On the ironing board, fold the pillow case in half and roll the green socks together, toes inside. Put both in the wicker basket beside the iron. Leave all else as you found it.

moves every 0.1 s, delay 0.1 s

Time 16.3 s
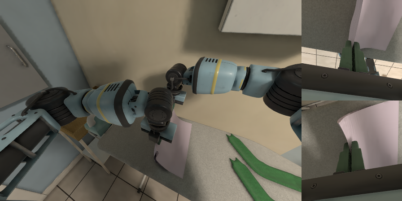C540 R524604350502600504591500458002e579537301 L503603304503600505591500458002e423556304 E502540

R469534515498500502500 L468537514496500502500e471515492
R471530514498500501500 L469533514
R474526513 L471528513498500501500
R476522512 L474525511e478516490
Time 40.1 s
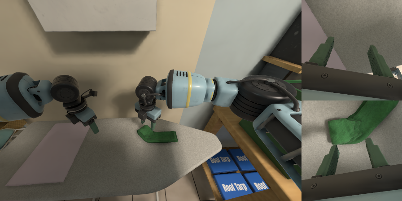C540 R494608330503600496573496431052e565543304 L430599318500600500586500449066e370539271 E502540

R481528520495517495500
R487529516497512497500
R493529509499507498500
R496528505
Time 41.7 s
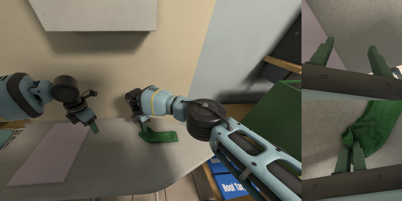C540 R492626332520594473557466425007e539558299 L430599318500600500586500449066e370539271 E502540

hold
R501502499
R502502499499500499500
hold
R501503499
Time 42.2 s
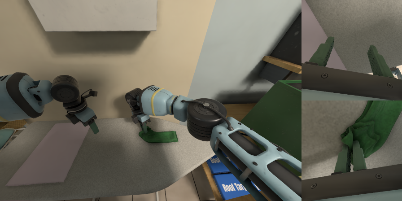C540 R492626332521594473557466426007e538558299 L430599318500600500586500449066e370539271 E502540

hold
hold
R502498499505496505500
R503493498511493509500
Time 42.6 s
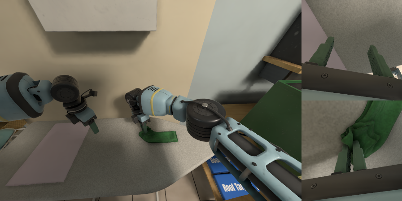C540 R492626332519595476560469426007e542557300 L431599318500600500586500449066e370539271 E502540

R504489498513492511500
R502487499512492512500
R502488498513491513500
R505489497515489517500
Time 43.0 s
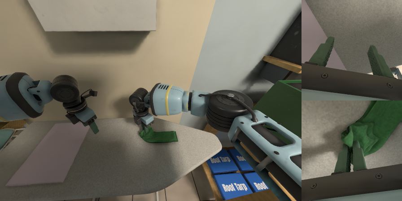C540 R493621331506600494571492430007e561551303 L430599318500600500586500449066e370539271 E502540

R508489496517487521500
R510490495518485524500
R512494493519482530500
R514497491519480534500e578526468
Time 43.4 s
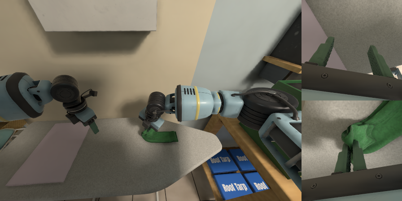C540 R497617330471594518579534450006e590553299 L430599318500600500586500449066e370539271 E502540

R513501491514484529500e561526468
R510505494509488523500e539522474
R507509495506489520500
R507508495506490519500e521510482
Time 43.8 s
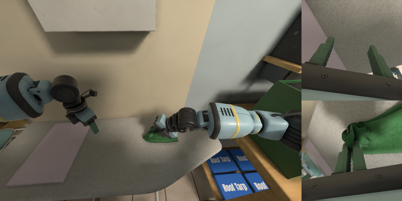C540 R502618326432570522566572477006e610562287 L430599318500600500586500449066e370539271 E502540

R508506496505492516500e516511484
R508503498504494513500e513523481
R507503497504494512500e511538476
R507503497504494512500
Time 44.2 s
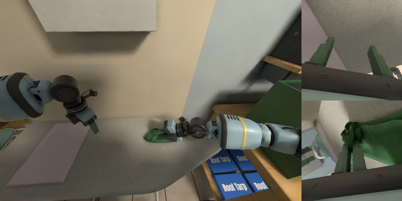C540 R505621325416551518550586488006e617573279 L430600318500600500586500449066e370539271 E502540

R506502497503496509505
R504498499502498505500
R501497499500499502516
R500497499
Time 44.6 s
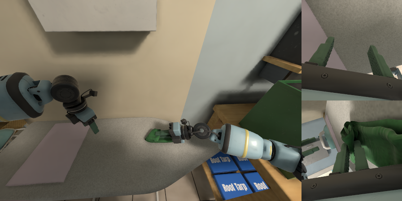C540 R508621324410541515540591494018e618581273 L430599318500600500586500449066e370539271 E502540

R505495499500500500500
R515493498
R521491496
R523490495
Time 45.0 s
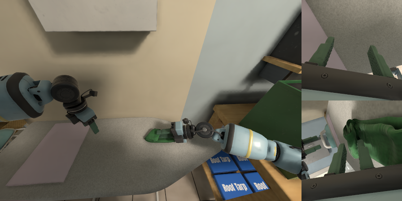C540 R512618323410541515540591493022e623579269 L430599318500600500586500449066e370539271 E502540

R516488497499500495505
R505487498498499486500e503472512
R499485500497499480508e496465522
R498484500495500475500e489460529
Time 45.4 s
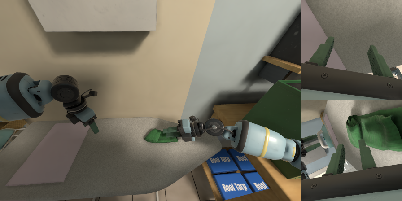C540 R517613322416553513552585492032e625568272 L430599318500600500586500449066e370539271 E502540

R498481501494501471509
R489486504492506469500
R478494508489513468500
R473499509488517467510
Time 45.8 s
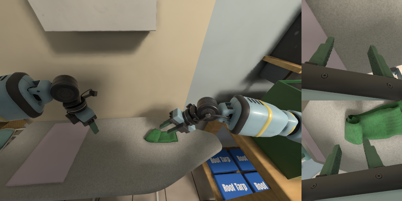C540 R514606323447584510582554480042e609551290 L430599318500600500586500449066e370539271 E502540

R472499509488517466500e418477540
R473497508488517467500e412484530
R480497504491513476500
R491499500496506489500
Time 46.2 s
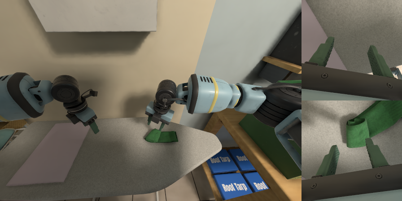C540 R502605327498600501587502451052e576543303 L431600318500600500586500449066e370539271 E502540

hold
hold
hold
R499503500499499499497
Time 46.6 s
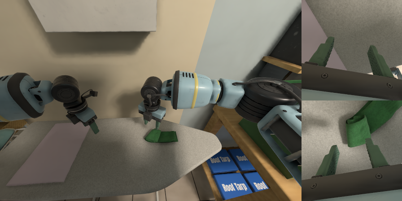C540 R501605327500600500587500450052e573543303 L430600318500600500586500449066e370539271 E502540

R498519500496500493500
R498536500493500487500
R498540500494500490500
R498535501
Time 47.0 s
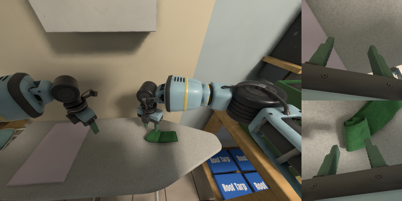C540 R500615327512599493586486451049e563549304 L430600318500600500586500449066e370539271 E502540

R500529501
R501523500501500500486
R502513498499500498500
R504506497497500496485
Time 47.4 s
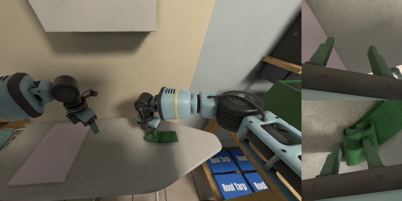C540 R501626327515599492585483451036e561554304 L430600318500600500586500449066e370539272 E502540

R506507496495500493500
R505507496494500490490
R506507496491500484490
R506507496489499480492
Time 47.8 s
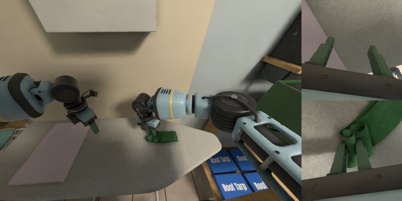C540 R503626326528594484582467453015e552555303 L430600318500600500586500449066e370539272 E502540

R506506496491500485493
R506505496495500493494
R506504497498500498495
R505504498500500499495
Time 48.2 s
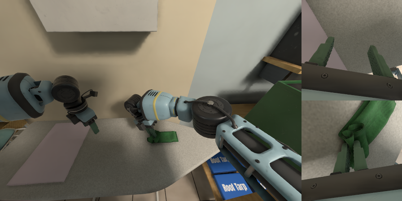C540 R505626325545585474574448458009e543557301 L430600318500600500586500449066e370539272 E502540

R504504499500500500495
R503504500500500500495
hold
hold
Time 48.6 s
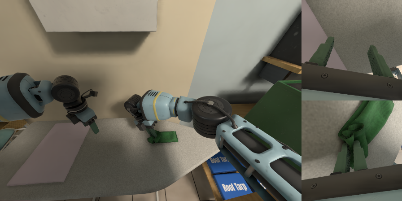C540 R505626325545585474574448458008e543557301 L430600318500600500586500449066e370539272 E502540

hold
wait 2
R504500500505498509500
R505495500510495518500
R506491499511494521500
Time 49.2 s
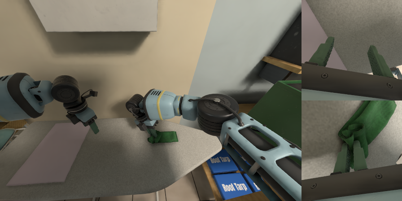C540 R506625324535592482582461457008e554554303 L431600318500600500586500449066e370539271 E502540

R506489500511494523500
R508488500512492529500
R510488500514491534500
R513490500514490538500
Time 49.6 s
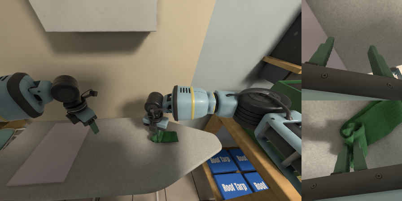C540 R509620324495600502593506465008e584551301 L431600318500600500586500449066e370539271 E502540

R515494500512489541500
R516498501511489540500e575530454
R514501502509491534500e554528457
R511503501506493528500e535527464
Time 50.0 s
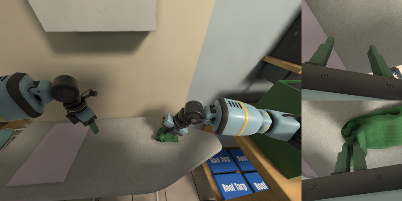C540 R515618324441580511578560484008e615562283 L430599318500600500586500449066e370539271 E502540

R510505502505494526500e523532466
R512507502504494525500e516541466
R514505502504494524500e509541468
R514504501503494523510
